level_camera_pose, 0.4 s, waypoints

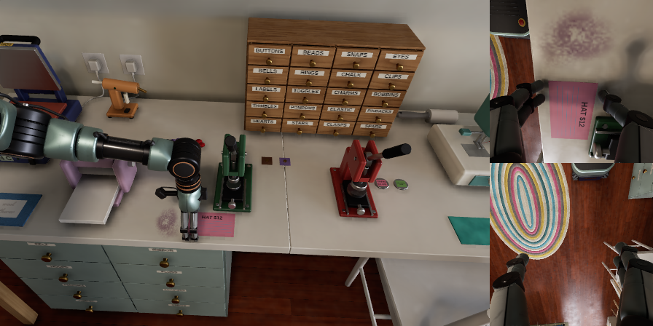R 143 426 -221, 0 100 0, 4 0 100, 126, tips 0 -75 146, 12 74 147, -12 74 147. L -117 733 506, 0 100 -1, 3 1 100, 81, tips 0 49 145, 12 -48 146, -12 -48 146. Camera 749, 2 71 71, 100 -3 0
R536606195500600500504500600126t500500500i500500500m500500500 L471683376500600499503501600081t500500500i500500500m500500500

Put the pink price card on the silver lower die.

R536607195 L471684376500600498503502600077t500495500i500504500m500504500
